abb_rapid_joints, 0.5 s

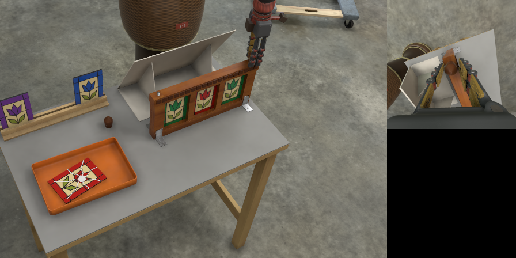R joints -5 15 41 80 1 43 110, 622 58 236, 1 1 -100, 97 -26 1, 42. Torso joints 392. Base. Camera 1642 -870 1354, -54 38 -75, 48 87 9
MoveAbsJ [-5.3,14.7,40.9,79.9,0.7,43.5,109.6], vmax, fine, tool0;
g_MoveTo 41.9;
Set_torso [392.5];
Set_base [0.0,0.0,0.0];

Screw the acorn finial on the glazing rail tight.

MoveAbsJ [-5.3,14.9,40.6,80.1,0.7,43.4,40.1], vmax, fine, tool0;
Set_base [0.0,0.1,0.0];
